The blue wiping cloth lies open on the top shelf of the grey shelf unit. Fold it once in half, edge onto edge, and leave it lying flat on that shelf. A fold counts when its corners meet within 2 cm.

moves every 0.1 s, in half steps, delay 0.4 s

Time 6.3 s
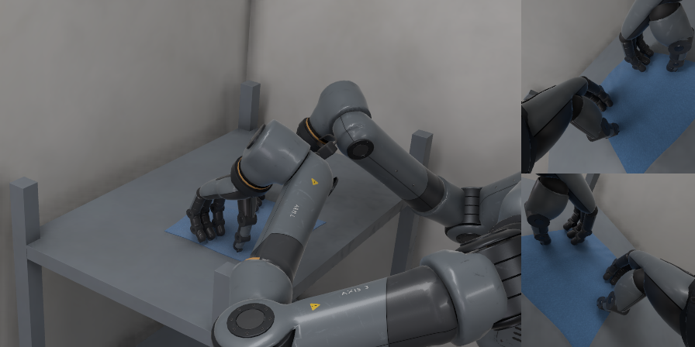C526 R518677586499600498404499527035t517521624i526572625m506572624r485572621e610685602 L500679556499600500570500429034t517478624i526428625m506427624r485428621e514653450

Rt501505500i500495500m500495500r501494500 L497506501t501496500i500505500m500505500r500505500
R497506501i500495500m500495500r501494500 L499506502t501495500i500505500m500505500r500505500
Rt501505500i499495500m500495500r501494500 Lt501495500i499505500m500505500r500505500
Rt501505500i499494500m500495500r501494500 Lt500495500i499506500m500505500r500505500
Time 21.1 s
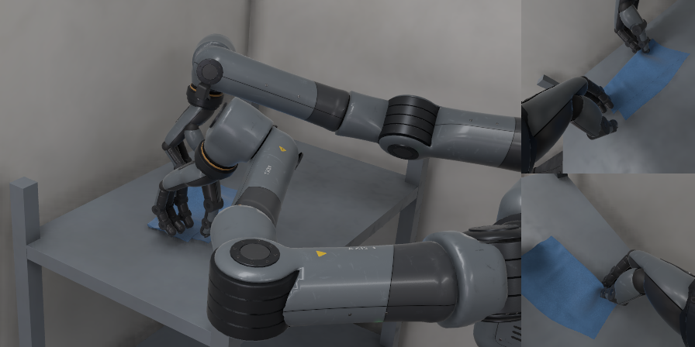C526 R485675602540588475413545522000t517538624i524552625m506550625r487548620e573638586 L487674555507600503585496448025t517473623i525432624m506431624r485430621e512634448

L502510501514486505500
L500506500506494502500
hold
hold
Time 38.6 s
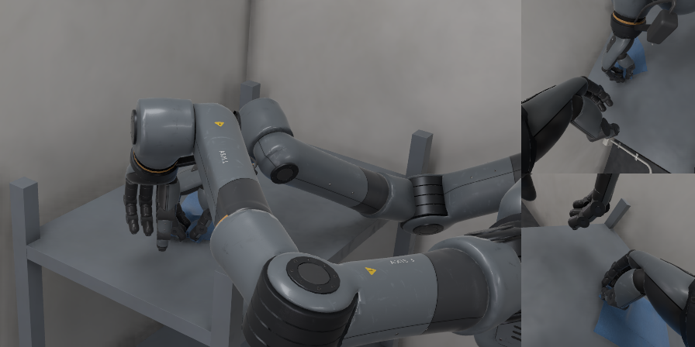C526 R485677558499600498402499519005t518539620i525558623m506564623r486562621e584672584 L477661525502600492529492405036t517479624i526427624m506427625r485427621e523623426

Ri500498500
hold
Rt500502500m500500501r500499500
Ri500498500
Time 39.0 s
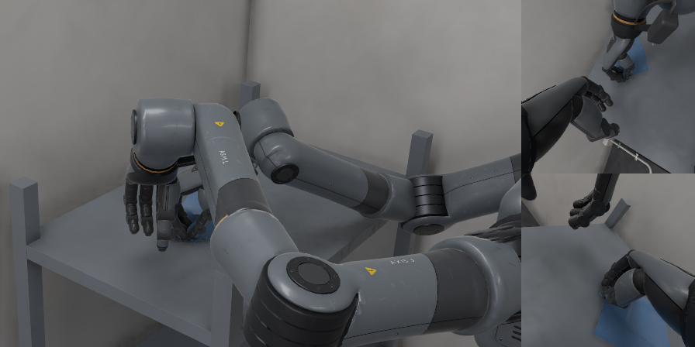C526 R485678558499600498402499519000t518542620i524556622m506561622r486558621e584672584 L477661525502600492529492405036t517479624i526427624m506427625r485427621e523623426

Rr500499500
Rt500503499i500497499m500500501r500499500
Ri500497499r500498500
hold
Rm500500501
Rt501503499
hold
Rt501504499
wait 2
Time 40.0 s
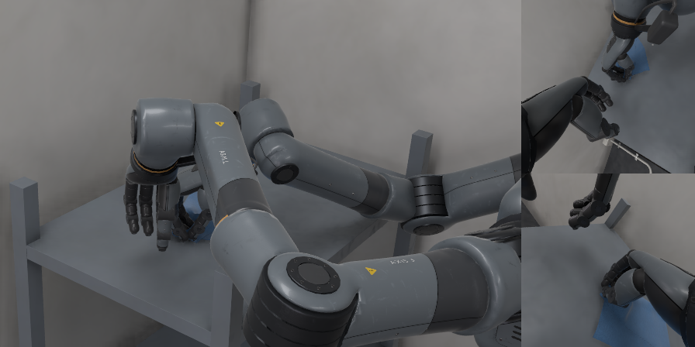C526 R485678558499600498402499519000t517543621i524554623m506558622r487555621e584672584 L477661525502600492529492405036t517479624i526427624m506427625r485427621e523623426

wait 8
R499502502
R499494502
R497484501i500496499m500500501
R497476501r500499500
R497472501
R499468502t501504499m500499500
R499468502
R501472503i500496499
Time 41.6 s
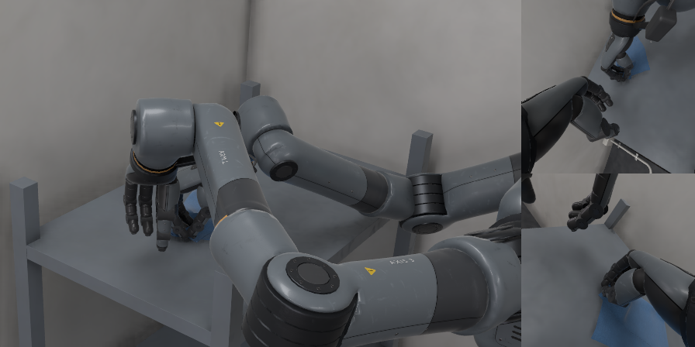C526 R485675558500600498402500519000t517544621i524554623m506558623r487555621e583670584 L477662525502600492529492405036t517479624i526427624m506427625r485427621e523623426

R502480501t501505499i500495499r500499500
R502490501m500499500
hold
Rt501506498i500494498m500498500r500498500
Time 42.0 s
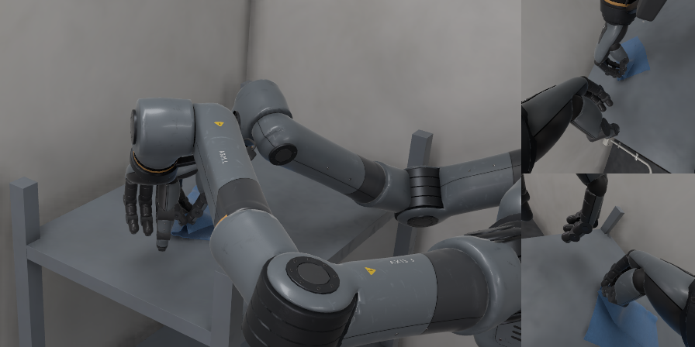C526 R484670559500600498402500519000t517543621i524554623m506557623r487554621e582668584 L477661525502600492529492405036t517479624i526427624m506427625r485427621e523623426

hold
R504500501499500497500m500498499
R512504501498500489500t501507498m500498499
R518508502496500481500
R522512503495500475500
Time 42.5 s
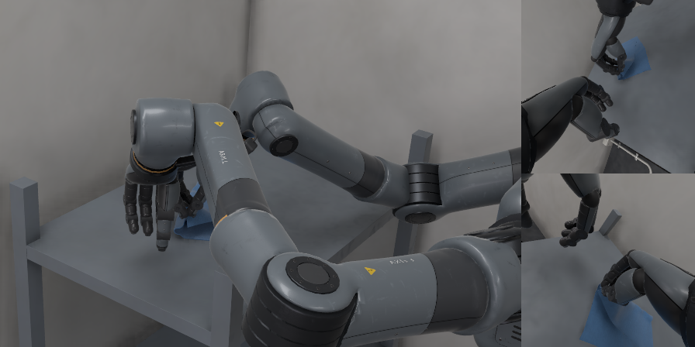C526 R485667559500600498402500519000t517544621i524554624m506557624r487553621e581666584 L477661525502600492529492405036t517479624i526427624m506427625r485427621e523623426

R522516503496500473500i499493497m500498499r500499500
R522518503495500472500
R521518505495500475500i499493498
R517516504496500478500
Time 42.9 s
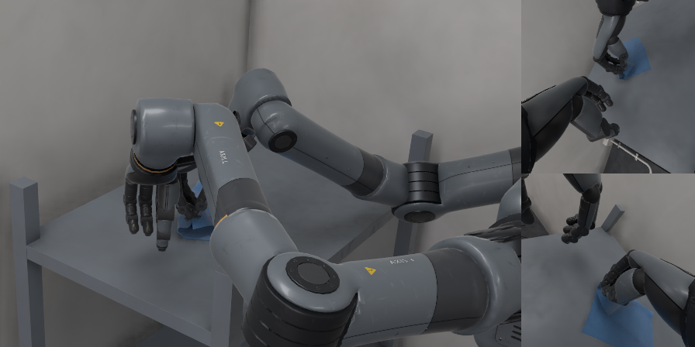C526 R487668559507600496402508519000t517544622i524554624m506556624r487551621e580665583 L477661525502600492529492405036t517479624i526427624m506427625r485427621e523623426

R511510502499500484500
R504504501t501508497m500497499
R503502499499500497500
R501500498
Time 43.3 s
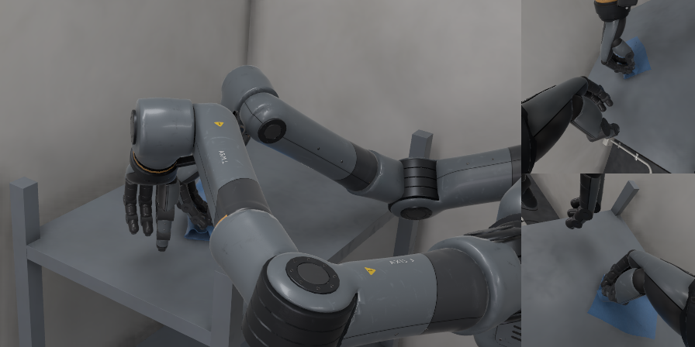C526 R493673560528596492406529518000t517544622i524554624m506556624r487550621e578663581 L477662525502600492529492405036t517479624i526427624m506427625r485427621e523623426

hold
hold
hold
R496494499499500504500
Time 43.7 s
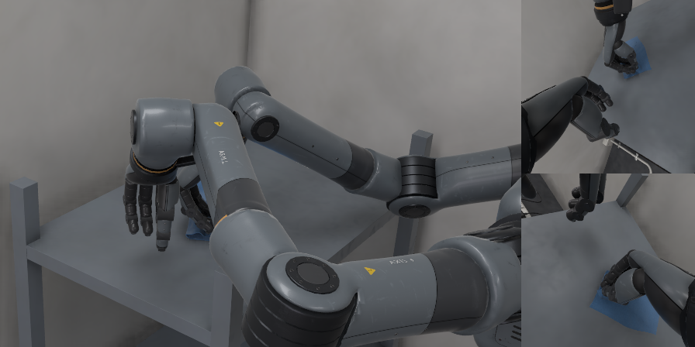C526 R494674560534594492408535518000t517544622i524553625m506556624r487550621e578662581 L477662525502600492529492405036t517479624i526427624m506427625r485427621e523623426

R487484498500500510500
R480478498504500515500
R472478498504500519500
R473486496503500517500
R480498498
